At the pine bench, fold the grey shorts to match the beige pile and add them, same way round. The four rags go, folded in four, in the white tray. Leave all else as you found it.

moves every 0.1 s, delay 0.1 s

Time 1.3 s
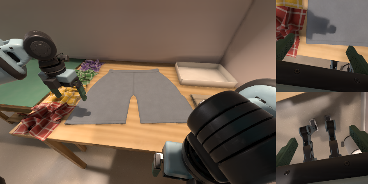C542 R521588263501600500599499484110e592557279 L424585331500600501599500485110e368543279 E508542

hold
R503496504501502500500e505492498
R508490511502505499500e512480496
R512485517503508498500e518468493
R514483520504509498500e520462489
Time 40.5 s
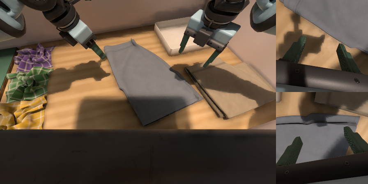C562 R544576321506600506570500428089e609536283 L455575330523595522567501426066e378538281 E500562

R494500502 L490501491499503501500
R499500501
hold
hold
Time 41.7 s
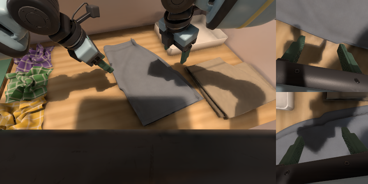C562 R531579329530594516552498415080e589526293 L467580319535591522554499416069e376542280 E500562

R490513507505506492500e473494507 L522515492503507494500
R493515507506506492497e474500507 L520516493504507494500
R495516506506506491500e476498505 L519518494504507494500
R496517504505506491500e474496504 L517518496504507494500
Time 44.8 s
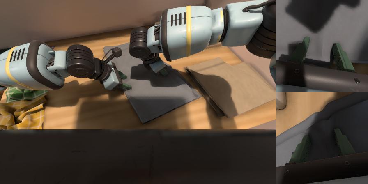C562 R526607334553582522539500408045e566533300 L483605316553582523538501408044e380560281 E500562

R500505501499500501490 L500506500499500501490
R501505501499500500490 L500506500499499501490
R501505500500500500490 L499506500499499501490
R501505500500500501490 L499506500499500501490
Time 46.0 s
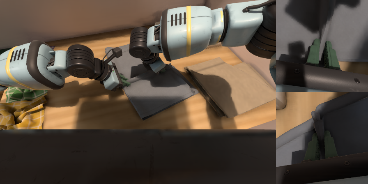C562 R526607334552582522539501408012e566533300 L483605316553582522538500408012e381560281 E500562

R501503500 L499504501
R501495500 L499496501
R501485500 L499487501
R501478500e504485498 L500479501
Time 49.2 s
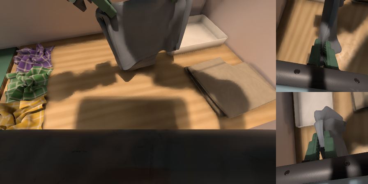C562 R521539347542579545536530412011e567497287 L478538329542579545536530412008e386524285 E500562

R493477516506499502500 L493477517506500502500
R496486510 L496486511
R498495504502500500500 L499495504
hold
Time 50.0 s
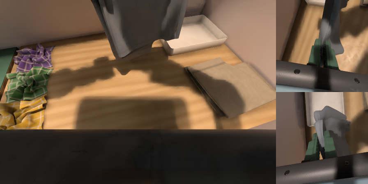C562 R519531352541576550536537414011e563497287 L475530334541577550536537414008e387521285 E500562

hold
hold
hold
hold
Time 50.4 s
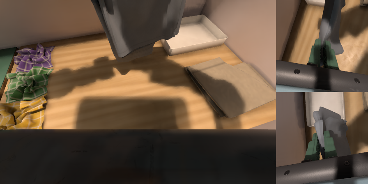C562 R519531352541576550536537414011e563497287 L475531334541577550536537414008e387521285 E500562

hold
hold
hold
hold
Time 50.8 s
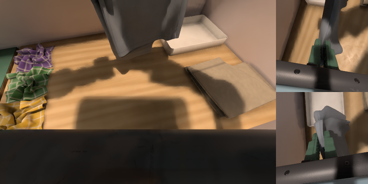C562 R519531352541576550536537414011e563497287 L475531334541577550536537414008e387521285 E500562

hold
hold
hold
hold
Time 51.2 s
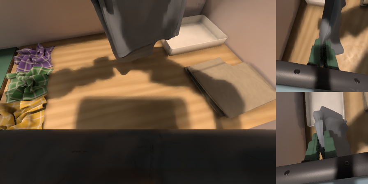C562 R519531352541576550536537414011e563497287 L475531334541577550536537414008e387521285 E500562

hold
hold
hold
hold
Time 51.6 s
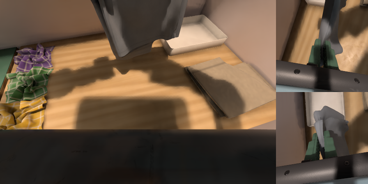C562 R519531352541576550536537414011e563497287 L475531334541577550536537414008e387521285 E500562

hold
hold
hold
hold
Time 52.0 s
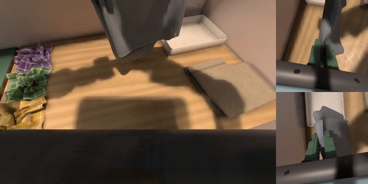C562 R519531352541576550536537414011e563497287 L475531334541577550536537414008e387521285 E500562

hold
hold
hold
hold
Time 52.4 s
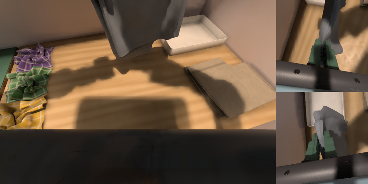C562 R519531352541576550536537414011e563497287 L475531334541577550536537414008e387521285 E500562

hold
hold
hold
hold
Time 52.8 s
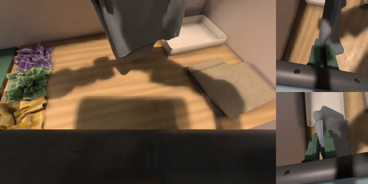C562 R519531352541576550536537414011e563497287 L475531334541577550536537414008e387521285 E500562

hold
hold
hold
hold
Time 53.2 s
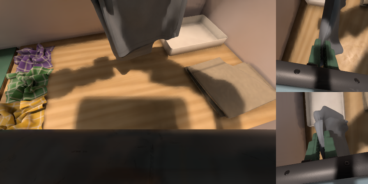C562 R519531352541576550536537414011e563497287 L475531334541577550536537414008e387521285 E500562

hold
hold
hold
hold
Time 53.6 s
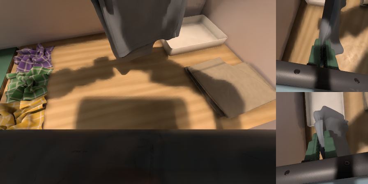C562 R519531352541576550536537414011e563497287 L475531334541577550536537414008e387521285 E500562

hold
hold
B500500499
B499499492
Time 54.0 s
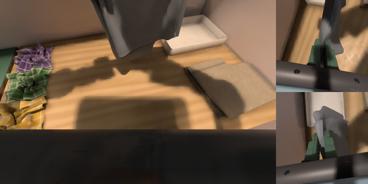C562 R519531352541576550536537414011e563497287 L475531334541577550536537414008e387521285 E500562

B497498479
R501499499500500501500 B495497463
R502499499 B493496450
B491495439
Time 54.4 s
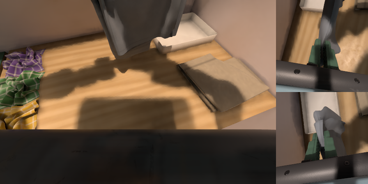C562 R519531352540577550536537414011e562497289 L475531334541577550536537414008e385521283 E500562

B490495432
B489495428
B489494428
B490494431
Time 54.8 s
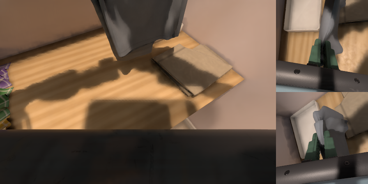C562 R519531352540577550536537414011e561497290 L475531334541577550536537414008e384521282 E500562

B492495438
B493496449
L498500500 B494497462
B496498476
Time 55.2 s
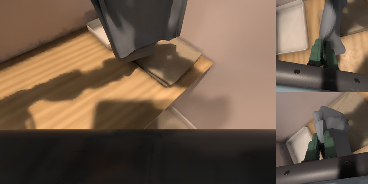C562 R519531352540577550536537414011e564497287 L475531334540577550536537414008e387521285 E500562

hold
hold
B500500500
hold
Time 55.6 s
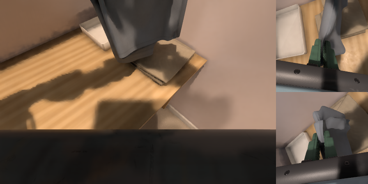C562 R519531352540577550536537414011e564497287 L475531334541577550536537414008e387521284 E500562

hold
R500499513502497501500 L505499510502497502500
R499499527503494502500 L509499521504493503500
R500499533504493503500 L510499526505491503500
